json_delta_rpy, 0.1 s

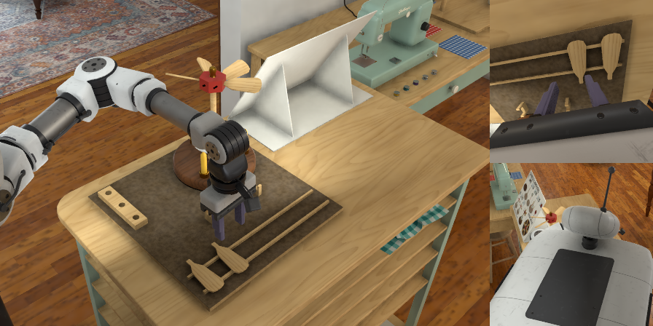R 695 30 92, 3 3 -100, -78 -63 -4, 49. Base. Camera 594 -786 947, 12 76 -64, 99 -14 2

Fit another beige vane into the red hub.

{"arm": {"position": {"x": -0.9, "y": -6.2, "z": -8.7}, "rotation": {"roll": -0.2, "pitch": 0.4, "yaw": -0.7}}}
